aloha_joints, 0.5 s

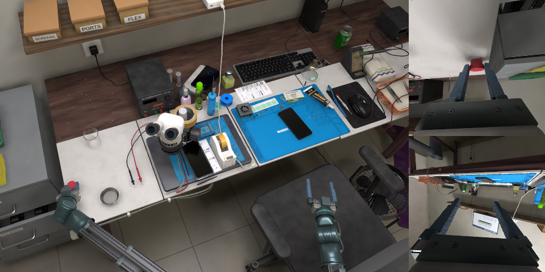R joints -18 3 23 -23 -17 24, 681 4 958, 95 18 -27, -19 98 0, 80. L joints 76 153 153 35 -54 -49, 364 966 863, 59 46 -66, -62 79 -1, 35. Torso joints 532. Camera -30 289 2191, 52 15 -84, 33 -94 3
[1.324, 0.153, 0.153, 0.612, -0.934, -0.861, 0.44, -0.309, 0.003, 0.023, -0.409, -0.294, 0.422, 1.00, 0.532]

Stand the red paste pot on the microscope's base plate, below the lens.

[1.314, 0.133, 0.133, 0.860, -0.986, -1.128, 0.39, -0.309, 0.003, 0.023, -0.408, -0.294, 0.422, 1.00, 0.532]
